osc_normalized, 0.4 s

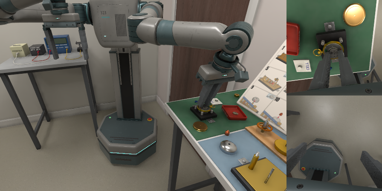R 512 -102 192, 0 0 -100, 0 -100 0, 128. L 624 457 48, -27 -11 -96, 38 -92 0, 18. Camera 1161 285 375, -87 -10 -49, -10 99 -2

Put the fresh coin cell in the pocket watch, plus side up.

[-0.002, -0.001, 0.001, 0.000, 0.000, 0.000, -1.00, 0.000, 0.000, -0.012, 0.048, -0.097, 0.000, 0.78]
